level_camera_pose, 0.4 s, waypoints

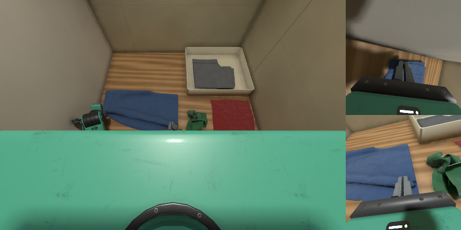R -7 697 252, -1 56 83, 100 1 1, 4. L -433 702 339, -35 74 58, 0 -62 79, 4. Base. Head 0 66. Camera 748, 0 91 41, 100 0 0
R498674313499556583600501501004 L392676335465574558500438579004 B500500500 E500500

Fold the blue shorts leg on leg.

R499676306499552585600501501000 L392677331465574558500438578006 E499500
